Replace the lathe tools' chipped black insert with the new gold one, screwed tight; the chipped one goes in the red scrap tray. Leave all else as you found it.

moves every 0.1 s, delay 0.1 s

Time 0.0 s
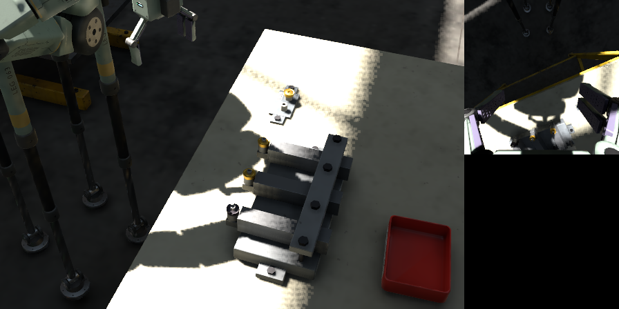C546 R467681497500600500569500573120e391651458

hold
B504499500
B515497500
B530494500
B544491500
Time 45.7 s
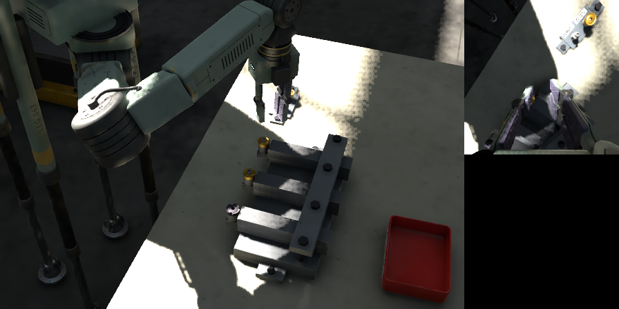C546 R521702472500600501593499536030e456664416

R482500449e454498497
R481500448e455497500
R482500448e458496503
R482500450e466501503
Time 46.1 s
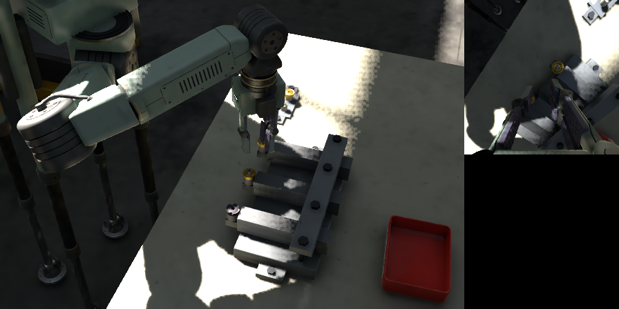C546 R514702449500600500593500536030e435664414

R482501451e469501504
R484501456e473494507
R486501461e479497505
R489502467e486503502
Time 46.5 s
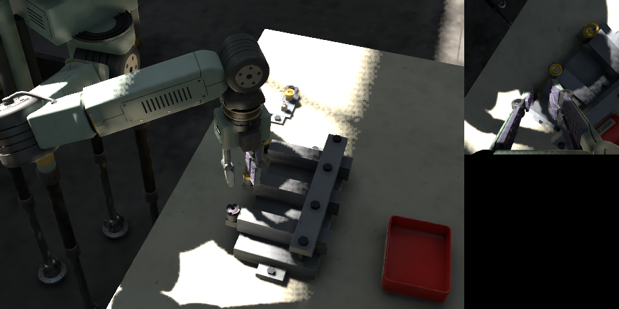C546 R507702429500600500593500536030e421663415

R492504475
R494506484
R497506493
R499504498
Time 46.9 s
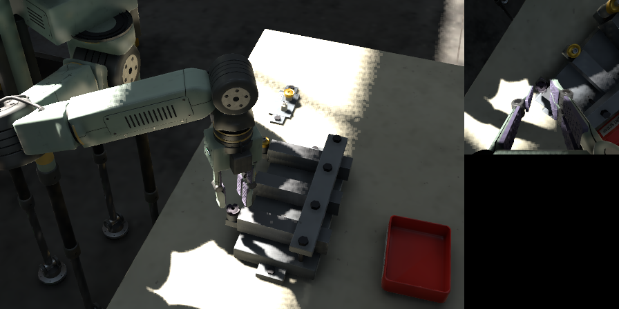C546 R504704419500600500593500536030e416665416

hold
hold
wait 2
R501504500
R501508500
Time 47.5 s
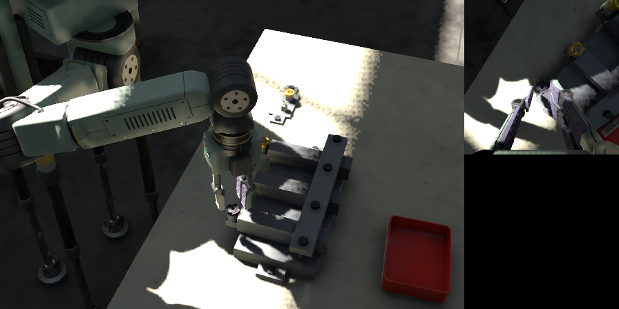C546 R503705419500600500593500536030e416666416

R501508500
R500507500
R500507500
R500507500
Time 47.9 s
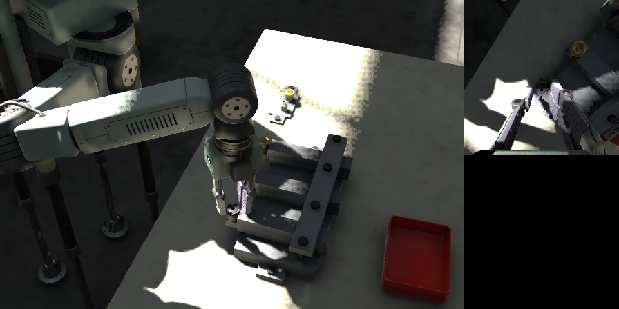C546 R504709419500600500593500536030e416668415

hold
hold
R500501500500500500490
hold
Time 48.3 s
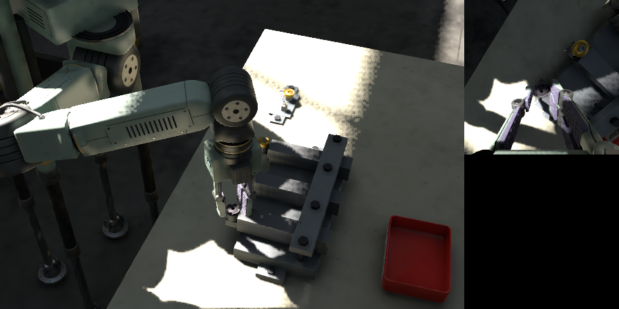C546 R504710419500600500593500536030e416668415

hold
hold
hold
R500498500
R500493500500500500497
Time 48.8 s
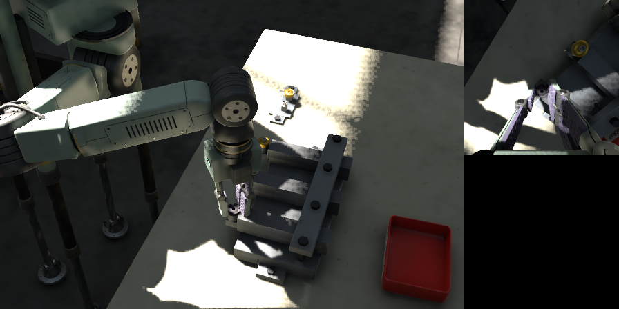C546 R504710419500600500593500536023e416668415

R503485499
R509480497
R523481494499500499500
R537484490498499498500
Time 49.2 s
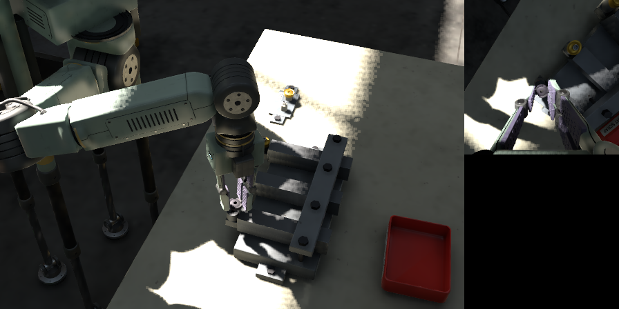C546 R505704418500600500593500536023e418666415

R547491487498499498500
R551497486498500498500
R553500485498500498500
R554501485498500497500
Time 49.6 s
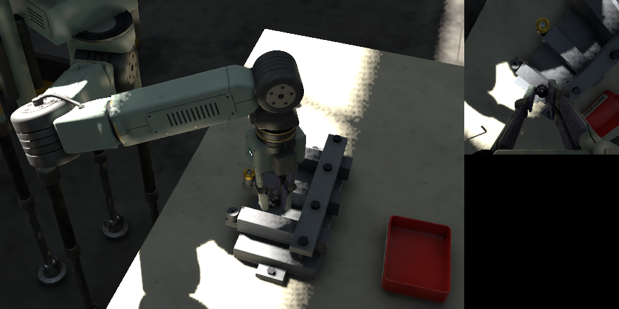C546 R524700414503600498593498537023e435663414

R554501484498500497500
R553500484497500497500
R553500485497500497500
R553501485497500497500
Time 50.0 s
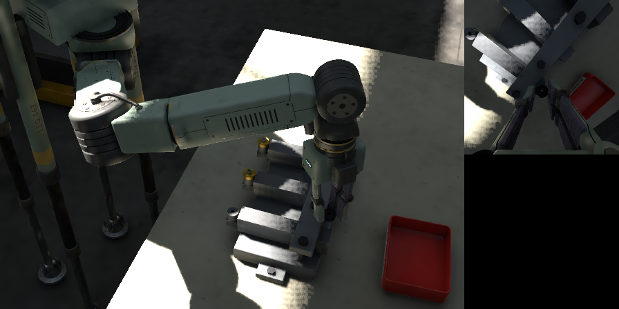C546 R547700408506600496593496537023e457663417

R554504484498500497500
R552506485498500497500
R546510487497500497500
R539514489497500497500
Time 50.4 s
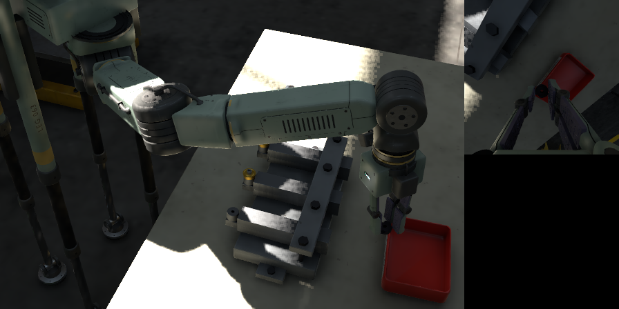C546 R570701402509599494593494537023e480665426

R527518491497500497500
R518520494497500497500
R508517496498500497500
R503512499
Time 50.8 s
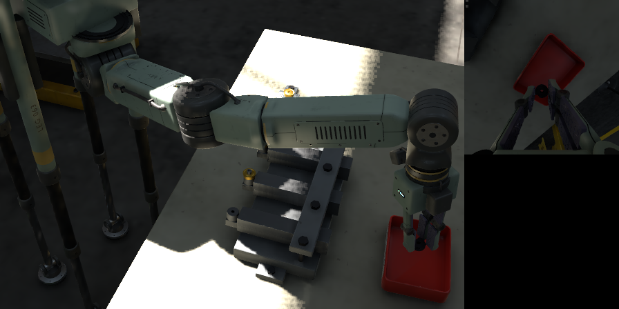C546 R583708399512599491593492537023e492669433

R500505500499500499500
R500502500
hold
hold
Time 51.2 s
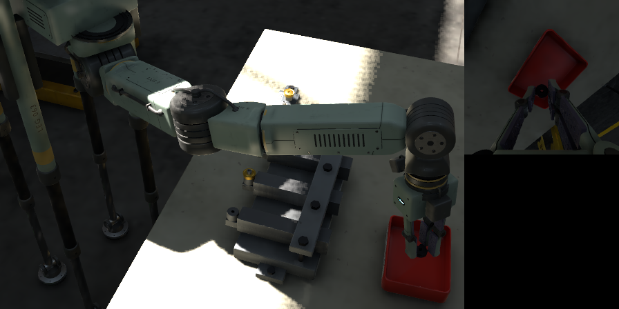C546 R583711399514599490592491537023e491670431

R500507500
R500515500
R500523499
R500526500
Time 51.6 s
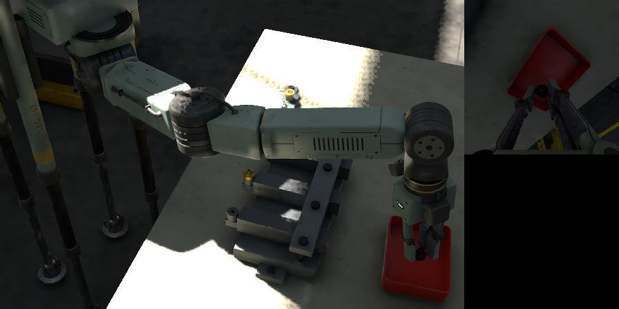C546 R583714398514599490592491537023e490672430

R500521501
R500514500
R500507500
R500505500
